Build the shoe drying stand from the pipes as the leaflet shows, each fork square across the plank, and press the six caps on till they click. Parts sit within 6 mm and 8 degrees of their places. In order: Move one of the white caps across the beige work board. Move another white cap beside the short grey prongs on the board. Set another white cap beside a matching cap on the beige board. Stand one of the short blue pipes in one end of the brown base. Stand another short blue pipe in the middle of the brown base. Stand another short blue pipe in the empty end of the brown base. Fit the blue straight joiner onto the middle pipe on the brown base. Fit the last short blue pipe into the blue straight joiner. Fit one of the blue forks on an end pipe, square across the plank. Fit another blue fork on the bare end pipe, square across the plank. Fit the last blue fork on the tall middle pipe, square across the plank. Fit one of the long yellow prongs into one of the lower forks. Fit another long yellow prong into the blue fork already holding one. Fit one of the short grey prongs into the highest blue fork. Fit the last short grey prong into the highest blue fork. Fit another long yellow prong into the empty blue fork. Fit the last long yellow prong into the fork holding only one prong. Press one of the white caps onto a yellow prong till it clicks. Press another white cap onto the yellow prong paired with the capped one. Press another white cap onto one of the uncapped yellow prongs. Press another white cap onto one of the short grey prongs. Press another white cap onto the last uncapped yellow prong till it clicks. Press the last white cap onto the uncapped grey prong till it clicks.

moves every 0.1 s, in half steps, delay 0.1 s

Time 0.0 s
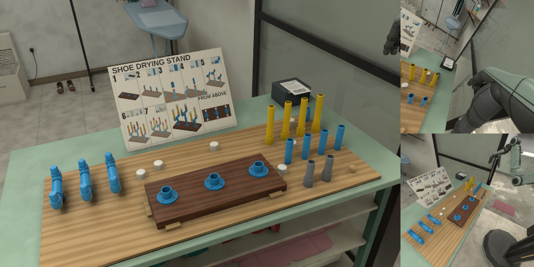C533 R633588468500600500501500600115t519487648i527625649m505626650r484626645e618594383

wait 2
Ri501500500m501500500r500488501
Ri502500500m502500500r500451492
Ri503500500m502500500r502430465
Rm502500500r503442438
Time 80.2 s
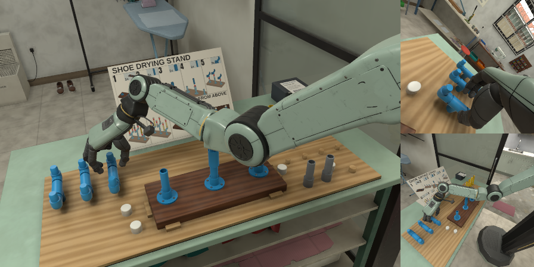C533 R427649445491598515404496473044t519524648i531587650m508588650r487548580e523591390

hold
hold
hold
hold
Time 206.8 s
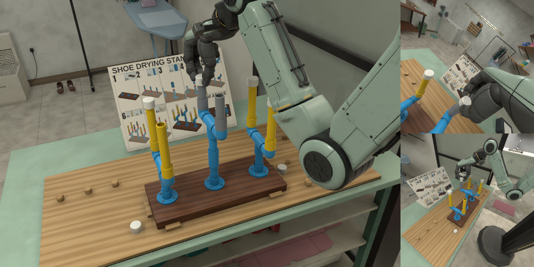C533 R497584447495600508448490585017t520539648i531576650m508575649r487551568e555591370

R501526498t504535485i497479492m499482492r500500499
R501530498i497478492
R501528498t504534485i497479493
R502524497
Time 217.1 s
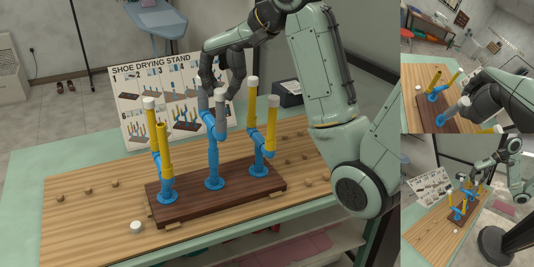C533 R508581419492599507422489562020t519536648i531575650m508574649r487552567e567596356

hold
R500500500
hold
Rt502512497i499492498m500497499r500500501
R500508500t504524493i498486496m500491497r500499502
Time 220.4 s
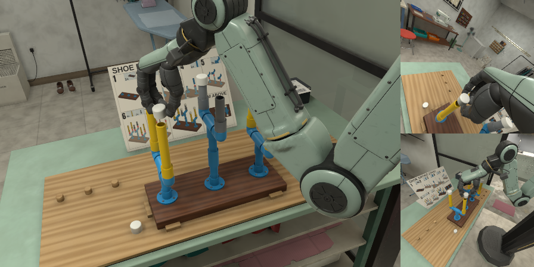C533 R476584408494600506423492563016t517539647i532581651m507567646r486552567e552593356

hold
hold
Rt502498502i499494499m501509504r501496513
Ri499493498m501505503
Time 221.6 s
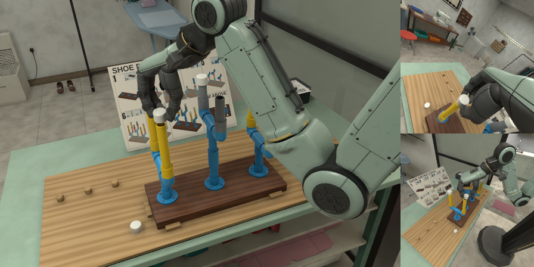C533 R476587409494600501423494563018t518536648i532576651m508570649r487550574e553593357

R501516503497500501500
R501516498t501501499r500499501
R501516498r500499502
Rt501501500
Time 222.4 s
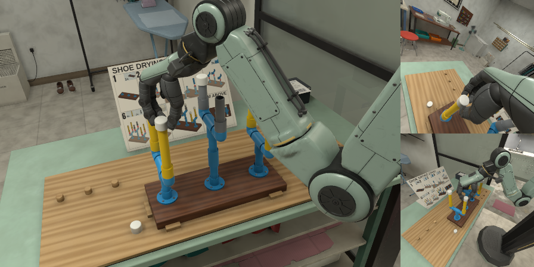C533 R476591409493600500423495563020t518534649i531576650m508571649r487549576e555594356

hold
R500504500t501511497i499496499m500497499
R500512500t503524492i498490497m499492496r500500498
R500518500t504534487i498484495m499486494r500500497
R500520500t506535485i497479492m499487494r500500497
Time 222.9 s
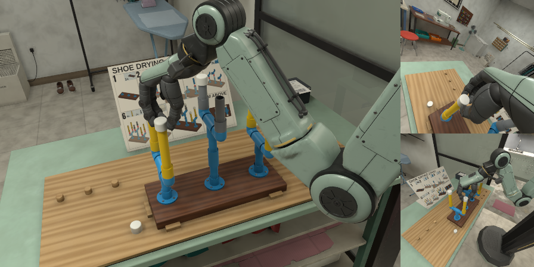C533 R476592409493600500423495563012t517541647i531578651m508566647r487549576e556595355

R500520500i496475491r500500497
R500522500t506528489i495475492m500493497r500500497
R502522501t507530487i494473491r500501497
R501522503t507531487i494474491m499494497r500501497
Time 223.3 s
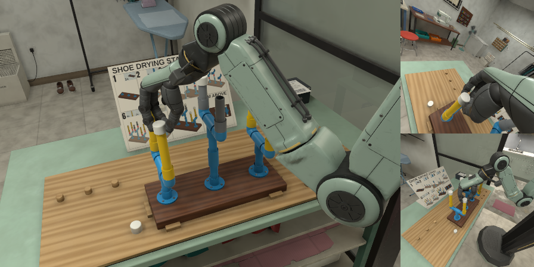C533 R476594408492600500423494563006t516544646i534579651m508560645r487549572e558595353

R499512504r500501497
R498496503
R498482503r500501498
R496472502
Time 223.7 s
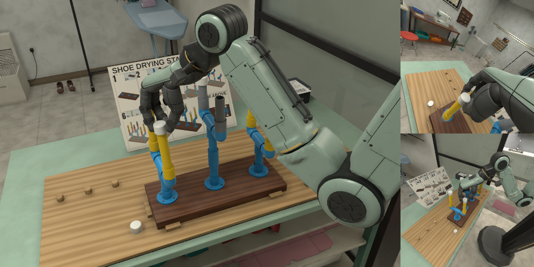C533 R476594409493600500423495563004t514546646i534579651m506558644r487550569e557595354

R498474499t510532486i493470490m500492497r500501499
hold
hold
hold
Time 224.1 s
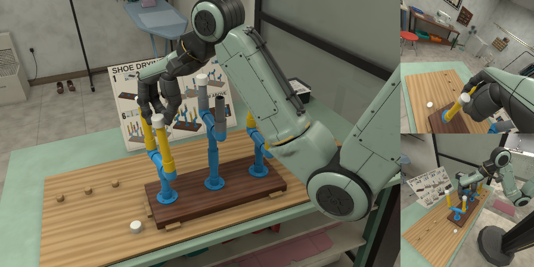C533 R475590409493600500423495563003t514545646i533579652m505557645r487551567e554594356

hold
hold
hold
hold
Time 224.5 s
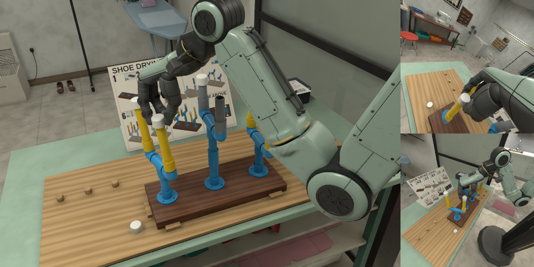C533 R475590409493600500423495563003t514545646i533579652m505556645r487551567e555594356

hold
hold
R500496500
Rt511533485i494469489
R501498498
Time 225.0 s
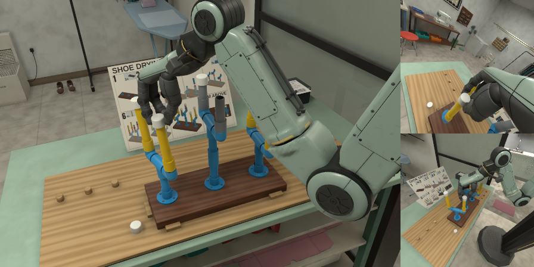C533 R475590409493600500423495563003t514545646i532580652m505556645r487551567e554594356

hold
hold
hold
hold
R502506501498500503500
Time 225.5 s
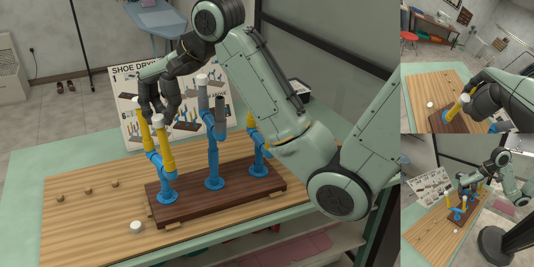C533 R475590409493600500423495563004t514545646i532580652m505556645r487551567e554594356

R500514500497500508500
R501516498497500508500
R503514499497500508500
R500510500
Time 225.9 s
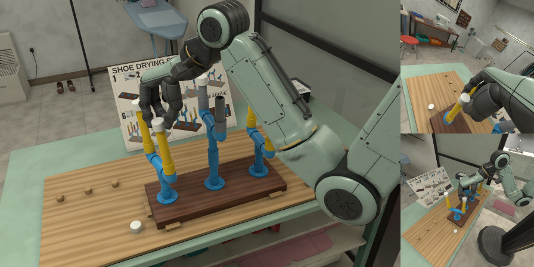C533 R475593409488599497423492563004t514545646i532580652m505556645r487551567e559595354

hold
hold
R500500500
hold
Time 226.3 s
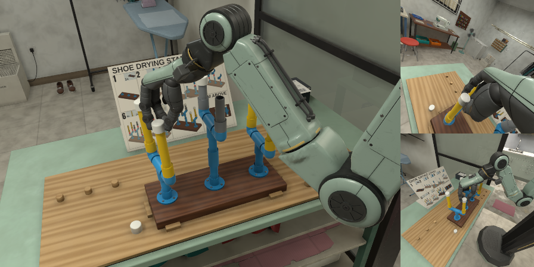C533 R475593409487599497423492563004t514545646i532580652m505556645r487551567e559595353

hold
hold
R499502502
hold
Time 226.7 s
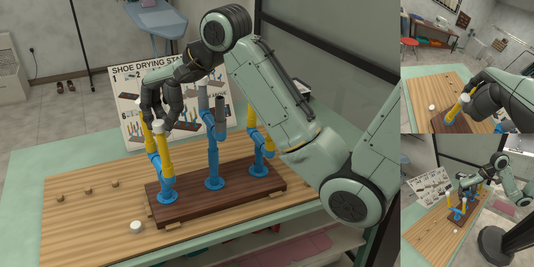C533 R475593409487599497423492563004t514545646i532580652m505556645r487551567e559595353

hold
hold
R497502498
R492502497
R491502496
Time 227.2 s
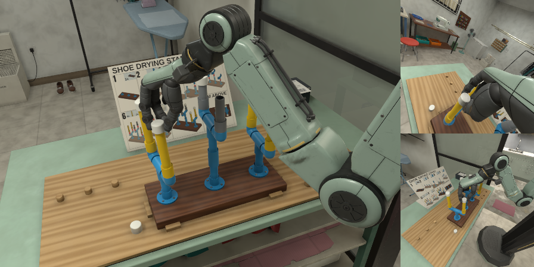C533 R474593408487599497423492563004t514545646i532580652m505556645r487551567e559595354

R491502496
hold
hold
R500500500
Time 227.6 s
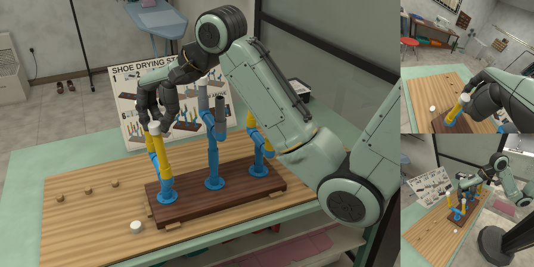C533 R473593408487599497423492563004t514545646i532580652m505556645r487551567e558595354

hold
hold
hold
hold
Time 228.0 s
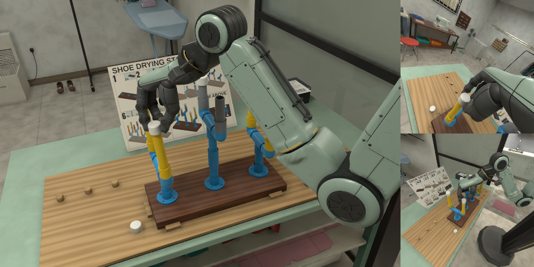C533 R473593408487599497423492563004t514545646i532580652m505556645r487551567e558595354

hold
R497500501
R494500498
hold
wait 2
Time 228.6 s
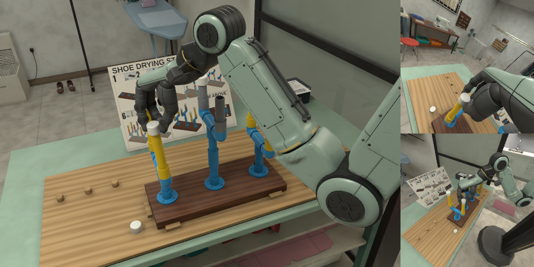C533 R472593407487599497423492563004t514545646i532580652m505556645r487551567e558595354

hold
R502500501501500503500t508525490i496475492m501495497
R503500502t503509497i499491498m500498499
R506500502499500502500t500499500i500501500m499500500
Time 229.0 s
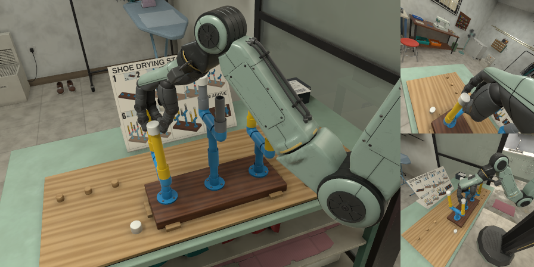C533 R473593408486599497423491563004t515545647i532580652m506557645r487551567e558595353

R506500502499500502500m500501500
R506500502i499501500m500501500
R506500502501500503500t500500499m500502500
Rt500498499i499502499m499503500
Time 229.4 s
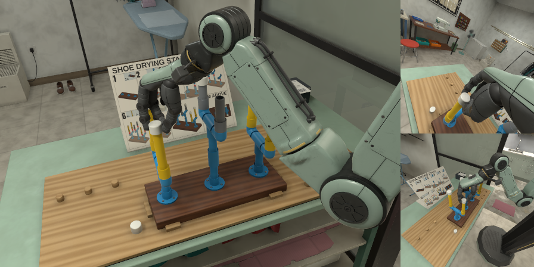C533 R474593408485599497423490563008t515543647i532583653m505558645r487551567e560596353

Rt501493500i499503498m500512502r500499503
R500498500t503489502i499503497m500518504r500497507
R500492500t504487502i499504498m502523504r500497508
R500474500t503488502i500504500m503518503r500499507
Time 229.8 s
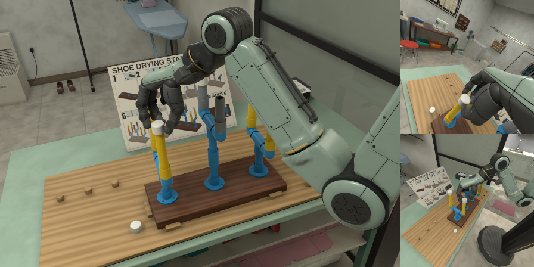C533 R474593408484599497423490563030t517532648i531586650m505576648r487548574e560596353

R494460498500502500500i500502500r500500505
R465464488499510497500i500499500
R434482477502518494500r500500502
R420518472506526492500t501500500
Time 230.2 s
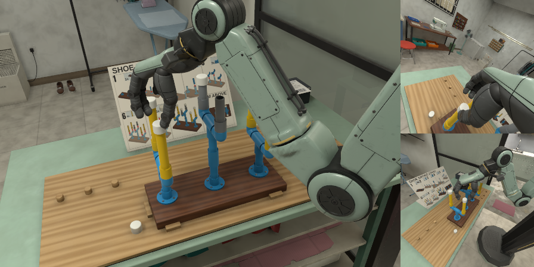C533 R467586406486599498428491569043t519525649i531587650m508587650r487548579e551593356

R420556475507530493500
R433580481506530495500
R449590487505532496500
R465598491504534498500
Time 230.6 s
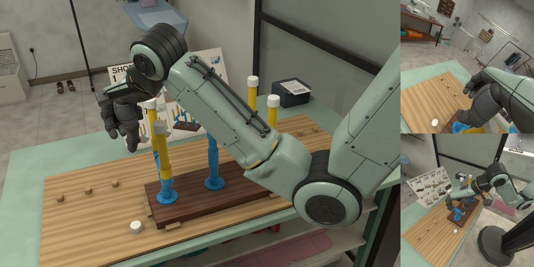C533 R452601401492600505446492584043t519525649i531587650m508587650r487549579e546592350

R476604493504532498500
R488608497502530497500
R497608498502528497500
R503608499501522498500
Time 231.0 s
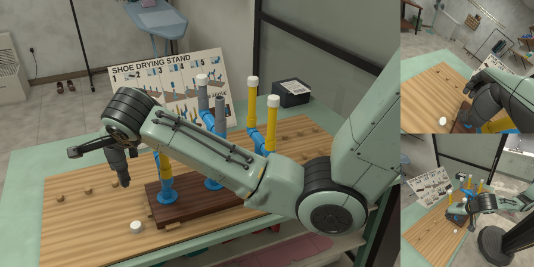C533 R449624401497600508466491594043t520525649i531587650m508587650r487549579e545593347

R504608501500516500500
R506608502500512500500
R506604502500508500500
R503586499
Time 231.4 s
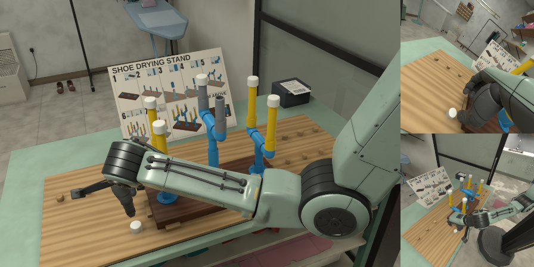C533 R450647401498600508475492597043t520525649i531587650m508587650r487549579e546593346

R503562499
R503534499
hold
hold
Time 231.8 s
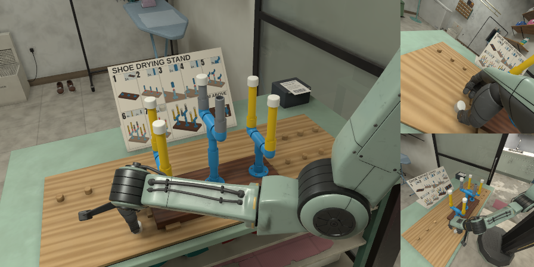C533 R450656401498600508476491597043t520525649i531587650m508587650r487548579e546593346

hold
hold
R500516500t500504500i500497500m500497500
R502530501500502500500t500507500i500493500m500493500
R503532499t500510500i500490500m500490500
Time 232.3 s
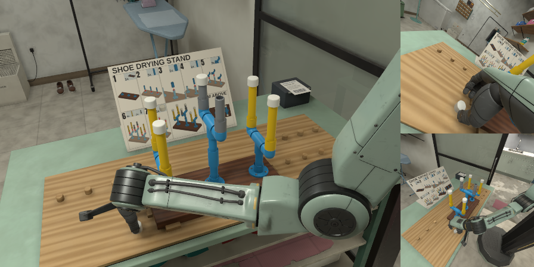C533 R450659400498600508476492597039t520527649i531585650m508585650r487549579e545593346

R500526500t500503500i500499500m500499500
R500516500t501515496i499493498m500493497r500500498
Rt500501500i500497500m500497500r500500501
Rt500498501i500500501r500500501
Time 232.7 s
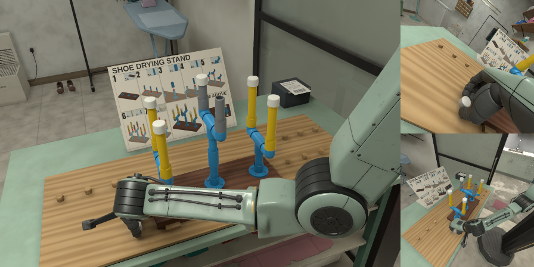C533 R450663401498600508476491597022t520537648i530578649m508578649r487549578e545592347

Rt500507498i500497499m500498499r499500500
Rt502521493i499491497m500493496r500500496
R501498498t503527490i499488496m500490495
R500476500t502523492r500500496
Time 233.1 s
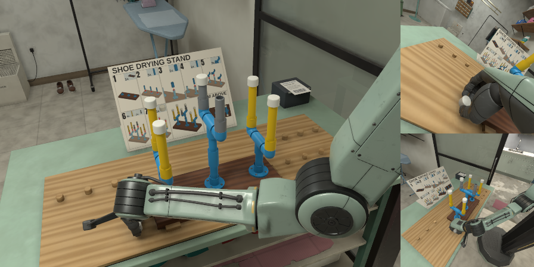C533 R450663401498600508476491597019t520539647i531578649m508576648r486549577e545592347

R500450500t502523492i498487496m499490496r500500497
R499420502m499490497r500500497
R496400502501498498500t503522493i498488497r500501497
R495390504499496497500t503521493m500491497r500501497
